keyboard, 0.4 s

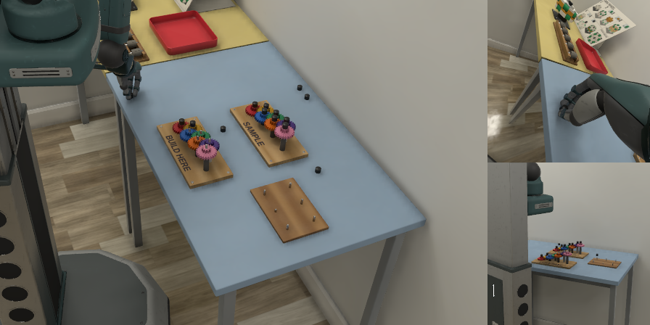R -261 1080 1464, 0 100 0, 28 0 96, 5, tips 17 37 124, 24 58 126, 6 56 125. Base. Camera 1096, 4 67 74, 100 -6 0

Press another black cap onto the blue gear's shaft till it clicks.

> d2 r10 s2 x5
